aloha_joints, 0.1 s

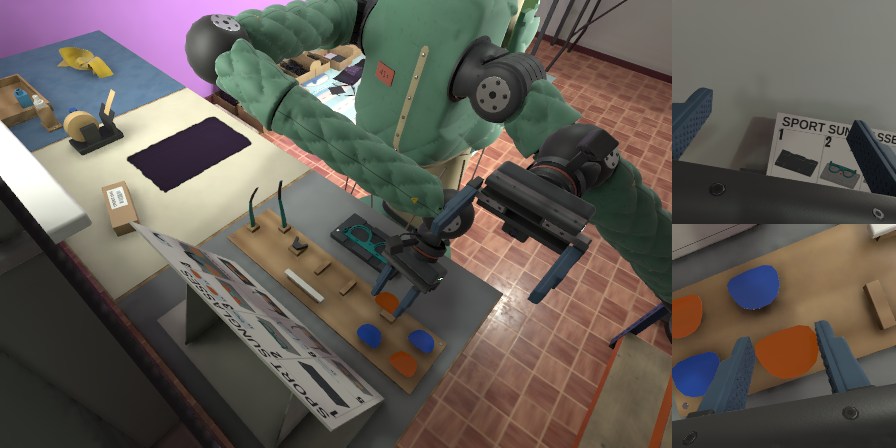R joints 103 -12 -104 102 70 -86 -59, 562 365 54, 53 -3 -84, -6 -100 0, 50. L joints 6 69 27 139 42 -62 -138, 625 496 394, 100 2 -9, 2 -100 0, 110. Torso joints 463. Camera 922 554 719, -48 -45 -75, -73 69 5
[0.109, 1.204, 0.467, 2.420, 0.731, -1.088, -2.400, 1.00, 1.798, -0.216, -1.816, 1.774, 1.220, -1.506, -1.038, 0.45, 0.463]

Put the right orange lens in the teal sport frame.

[0.110, 1.204, 0.467, 2.420, 0.730, -1.088, -2.400, 1.00, 1.818, -0.166, -1.818, 1.891, 1.224, -1.522, -0.977, 0.43, 0.463]
